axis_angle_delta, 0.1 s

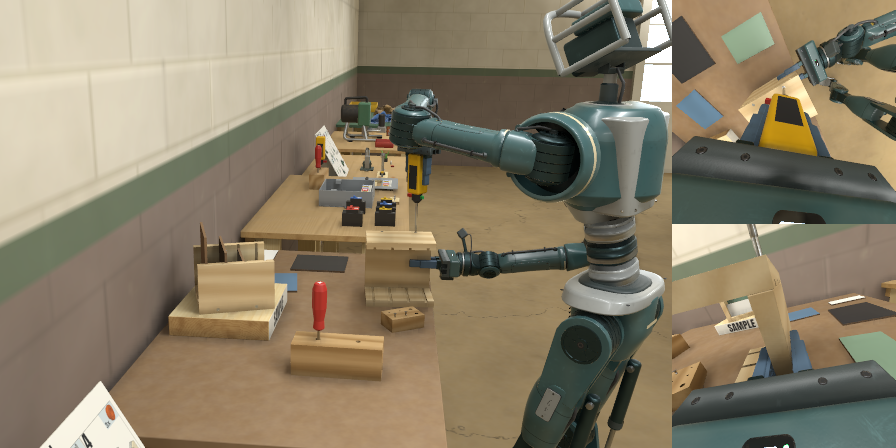R 506 24 92, 76 65 2, 65 -76 -1, 18. L 505 22 324, -1 -1 -100, -100 4 0, 42. Base. Camera -550 1544 680, 64 -72 -25, -75 -67 1

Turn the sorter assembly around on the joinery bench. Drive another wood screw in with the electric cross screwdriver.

right position: 0.0 0.0 0.2; rotation: 0.02 0.61 0.79 0.9; gripper: 0.0
left position: 0.0 0.1 -1.4; rotation: 0.15 -0.06 -0.99 1.0; gripper: 3.2
base: 0.0 0.0 0.0
